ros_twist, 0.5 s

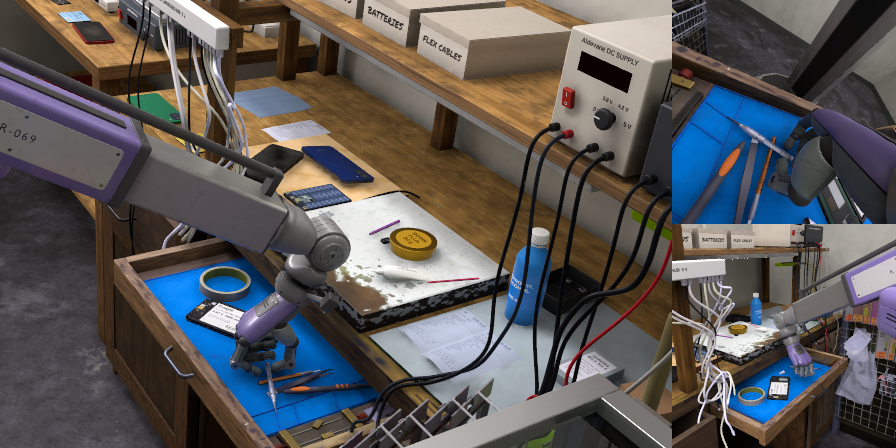R 505 265 1, 18 -3 -98, -88 -44 -15, 2, tips 18 32 104, 18 63 105, 7 36 87, -8 31 78, -18 32 70. Camera 773 -899 934, -14 87 -48, 97 21 10

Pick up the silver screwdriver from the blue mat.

twist: {linear: {x: 0.002, y: -0.002, z: 0.002}, angular: {x: 0.00, y: 0.00, z: 0.00}}
gripper: {position: 0.000}
thumb: {thumb_x: 0.000, thumb_y: 0.009, thumb_z: 0.000}
index: {index_x: 0.002, index_y: -0.010, index_z: -0.004}
middle: {middle_x: 0.000, middle_y: 0.000, middle_z: 0.000}
ring: {ring_x: 0.000, ring_y: 0.000, ring_z: 0.000}
little: {little_x: 0.000, little_y: 0.000, little_z: 0.000}
